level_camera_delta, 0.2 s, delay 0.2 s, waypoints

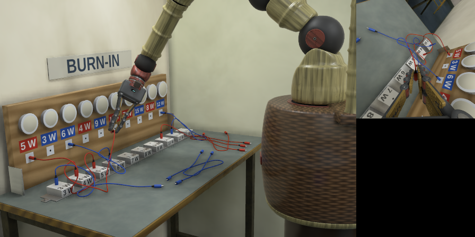R -243 359 1480, -41 80 -43, -85 -51 -14, 10. Base. Camera 1309, -1 22 98, 100 3 0

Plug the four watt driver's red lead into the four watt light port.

R464524546492461567490 B501500500
